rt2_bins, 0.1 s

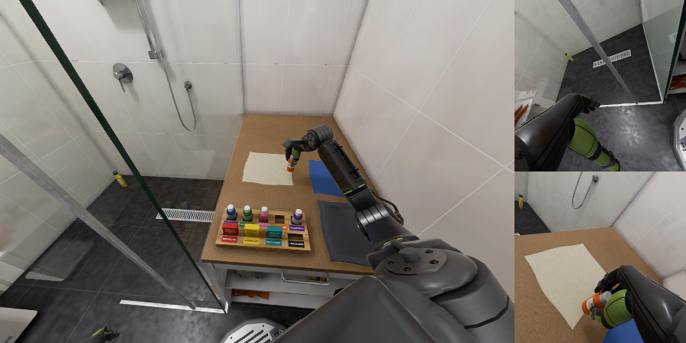R 561 -443 947, 8 1 -100, 98 -19 8, 26, tips 15 26 124, 21 65 125, 4 68 126, -12 61 122, -28 63 109. L 281 320 724, -17 0 -98, -98 0 17, 96, tips 15 12 123, 21 -106 124, 4 -106 125, -13 -107 122, -28 -104 102. Base. Head -27 42. Camera 96 -38 1421, 66 -34 -67, -45 -89 0

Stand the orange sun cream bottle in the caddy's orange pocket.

0 120 139 129 129 128 134 226 128 128 128 128 128 128 128 128 128 128 128 128 128 128 128 128 128 128 128 128 128 0 128 128 128 128 128 128 128 128 128 128 128 128 128 128 128 128 128 128 128 128
